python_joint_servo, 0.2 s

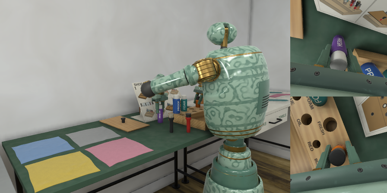R joints 86 77 -96 128 103 -63 -6, 390 -252 95, 13 40 -91, 95 -31 0, 34. L joints 78 22 -78 94 109 -116 100, 488 76 82, 1 0 -100, -13 -99 0, 37. Torso joints 300. Base. Camera -481 1285 466, 66 -73 -18, -74 -67 -3
right.servo_j([1.502, 1.344, -1.676, 2.233, 1.797, -1.108, -0.108])
right.gripper.move(0.034)
left.servo_j([1.360, 0.390, -1.367, 1.636, 1.907, -2.022, 1.737])
left.gripper.move(0.037)
torso.move(0.300)
base.move(0.000, 0.000, 0.000)

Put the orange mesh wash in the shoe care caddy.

right.servo_j([1.503, 1.343, -1.675, 2.231, 1.801, -1.110, -0.110])
right.gripper.move(0.050)
left.servo_j([1.359, 0.390, -1.366, 1.636, 1.905, -2.021, 1.736])
left.gripper.move(0.032)
